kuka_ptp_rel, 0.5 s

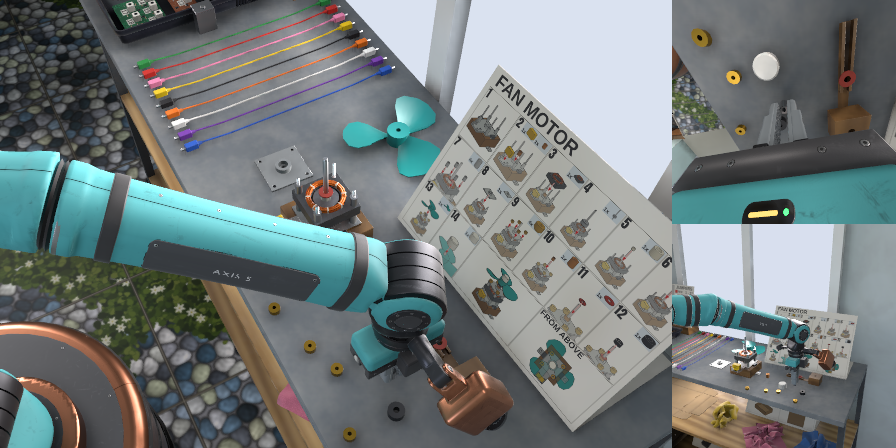R joints 13 9 104 0 67 60, 706 -155 43, 0 0 -100, 96 28 0, 11. Camera 542 -517 926, 13 57 -81, 97 -23 0

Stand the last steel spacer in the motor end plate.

PTP_REL {A1 -7.75, A2 -2.99, A3 -3.31, A4 -0.01, A5 6.31, A6 7.75}
GRIP(0.0)
